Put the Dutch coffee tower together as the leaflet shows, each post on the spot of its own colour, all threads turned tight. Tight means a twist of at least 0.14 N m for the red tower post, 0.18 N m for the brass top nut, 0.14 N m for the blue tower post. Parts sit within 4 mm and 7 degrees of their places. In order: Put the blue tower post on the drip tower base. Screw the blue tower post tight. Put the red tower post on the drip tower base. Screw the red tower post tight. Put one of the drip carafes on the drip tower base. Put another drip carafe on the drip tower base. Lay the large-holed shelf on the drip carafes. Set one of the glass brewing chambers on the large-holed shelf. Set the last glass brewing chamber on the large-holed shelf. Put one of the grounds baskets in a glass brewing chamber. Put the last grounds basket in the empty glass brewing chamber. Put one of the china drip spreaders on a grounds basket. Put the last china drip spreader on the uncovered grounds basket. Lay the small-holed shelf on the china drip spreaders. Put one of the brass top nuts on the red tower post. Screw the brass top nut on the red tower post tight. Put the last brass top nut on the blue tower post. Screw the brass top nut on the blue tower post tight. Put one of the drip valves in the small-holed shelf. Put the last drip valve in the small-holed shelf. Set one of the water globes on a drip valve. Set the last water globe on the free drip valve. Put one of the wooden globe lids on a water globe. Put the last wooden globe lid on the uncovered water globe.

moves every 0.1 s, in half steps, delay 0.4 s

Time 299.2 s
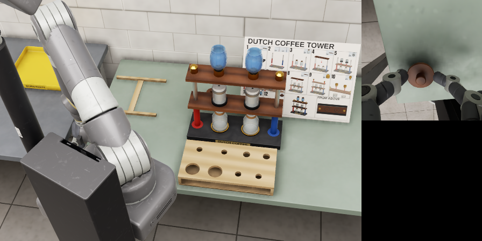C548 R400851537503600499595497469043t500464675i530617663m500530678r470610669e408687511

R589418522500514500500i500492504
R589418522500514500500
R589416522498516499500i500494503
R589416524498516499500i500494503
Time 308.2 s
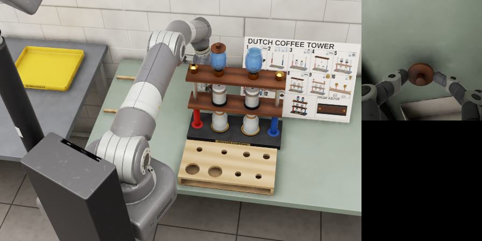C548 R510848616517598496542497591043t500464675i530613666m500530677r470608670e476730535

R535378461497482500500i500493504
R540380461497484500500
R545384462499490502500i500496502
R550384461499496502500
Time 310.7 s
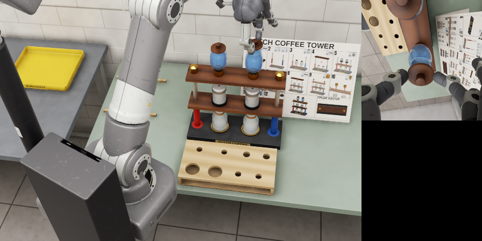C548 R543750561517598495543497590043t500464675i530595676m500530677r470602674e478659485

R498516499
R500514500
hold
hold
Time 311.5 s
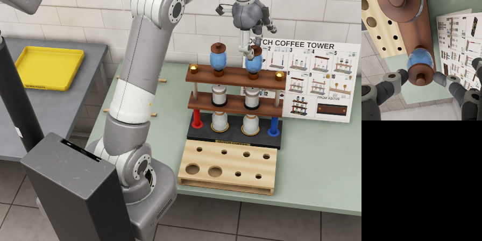C548 R543757561517598495543497590043t500464675i530595676m500530677r470602674e479660486

Rt500498500m500501500
R500496500t500497500m500502500
R500482500t500496500m500503500
R500460500t500492500i500509496m500510500r500507496
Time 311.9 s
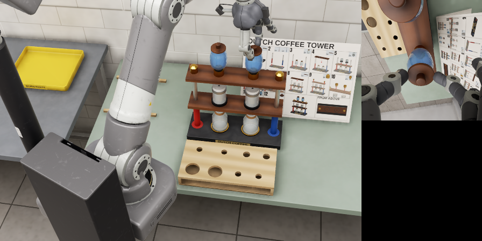C548 R543757561517598495543497590043t500464675i530595676m500531678r470601674e479660486

R498430499t500491500i500517491m500512500r500513491
R500404500i500519489r500511492
R500386500i500515490m500506500r500510493
R500384500i500512491r500511491
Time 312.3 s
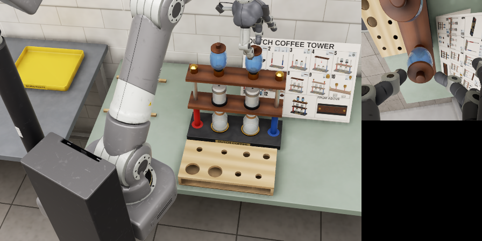C548 R543754561517598495543497590049t500461676i530595676m500534678r470602674e478660485

R500394500i500511491r500510492
R500414500
R500450500r500505496
Rr500503497
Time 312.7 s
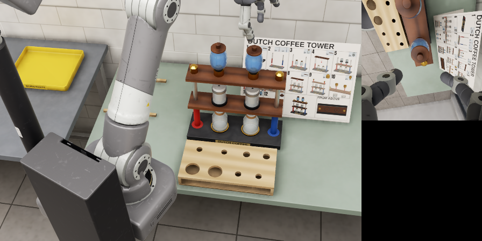C548 R543732561517598496543496590068t500453676i530615665m500544678r470616665e476658483

Ri500501499
Ri500501499
hold
hold
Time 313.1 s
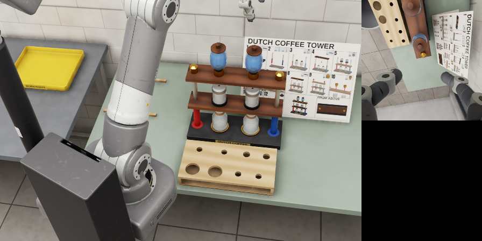C548 R543717561517598496543496590069t500453676i530623658m500545678r470623658e476658483

hold
hold
hold
hold
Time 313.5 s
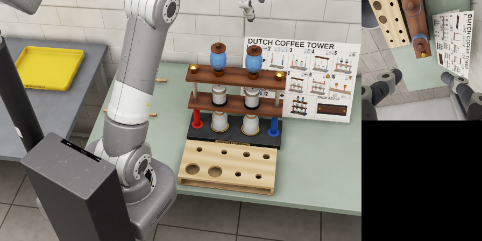C548 R543717561517598495543497590069t500453676i530624657m500545678r470624657e476658483

hold
hold
hold
hold
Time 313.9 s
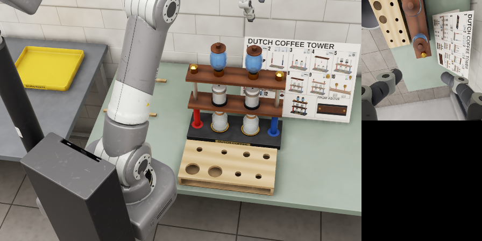C548 R543717561517598495543497590069t500453676i530624657m500545678r470624657e476658483

done
